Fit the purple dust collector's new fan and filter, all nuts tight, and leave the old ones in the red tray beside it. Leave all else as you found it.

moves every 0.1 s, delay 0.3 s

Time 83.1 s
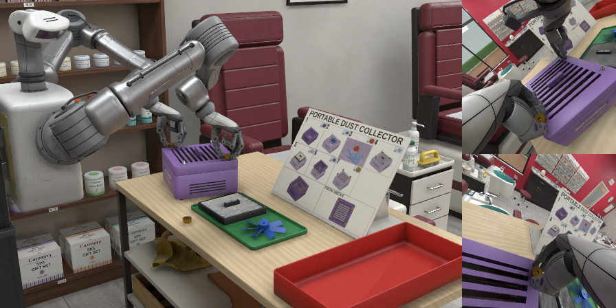C518 R495631666500600499600500498018t516533634i525567635m506568635r489547560e486535594 L448631698500600499402500481017t516467634i526435635m506432636r489456566e360537735

R500499498501506500500t500506498i500498499m500497499 L501499500501495500500t501485495r500499497
R501498498501514500500t500499500i500501500m500501500 L501499500501487500500t501485495r500499498
R501498498500529500500 L501499500501472500500t501485495
R501498498500545500500i500501500m500501500 L500499500501455501500t501485496r500499499e543493488
R500499499500554500500t500500499i500501500m500502500 L501499500501446501500t501485496
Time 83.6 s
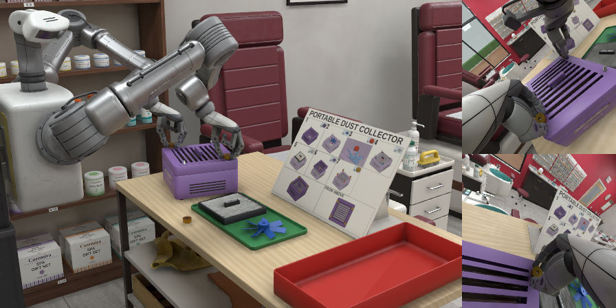C518 R495631666500600500600500492018t516533634i526567635m506568635r489547560e486535595 L448631698500600499403500476017t516467634i526435635m507433635r489455562e360537735

R500499499500556500500t500499500i500502500m500503500 L501499500502444500500t500486496e561494477
R500499499500557500500t500497499i500504500m500504500 L500499499502443501500t501485496
R500500499500557500500i500504500 L500498499502443501500t501485496
R500500499499557500500t500499500i500504500r500498503 L500499499501443501500t500485496e544510481
R499500499499556500500m500501500r500497507 L499499499501443501500t500485496
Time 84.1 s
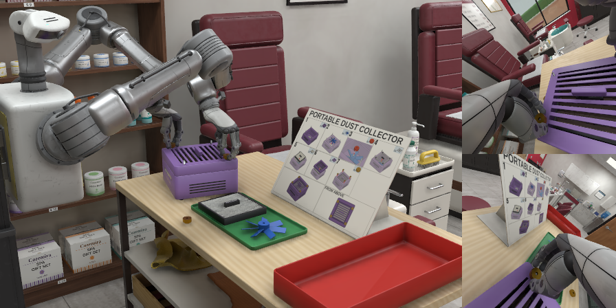C518 R495630666500600501558501418024t515529634i526569635m506571635r489547560e482544607 L448631698501600498455499411017t516467634i526435635m507433635r489454560e381534728

R499500498500556500500r500497507 L499499499501444502500t500485496
R499500498501557500500r500498507 L499499498500444502500t500485495
R500499498501557500500e518520483 L499499498500444501500t500485495e515519499
R500499498500557500500r500500503 L499499498500444500500t500486496
R500499497501557500500 L499499498500444500500t500487496
